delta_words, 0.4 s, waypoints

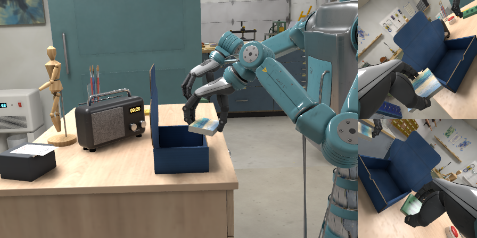R 55 276 1344, -16 98 -5, -92 -17 -34, 51, tips 16 12 125, 21 77 125, 4 78 125. L 60 278 1003, -16 99 5, 93 17 -33, 60, tips 15 -8 124, 21 -83 126, 4 -83 125. Base. Camera 439, -1 25 97, 100 4 0

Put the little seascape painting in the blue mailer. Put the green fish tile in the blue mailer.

R left 2 down 1 away 2 cw 1 close 15t501513499i500492499m500496499 L left 9 down 5 away 21 ccw 3 tipright 1 close 15t501487500i500507500m500505500 B500500500
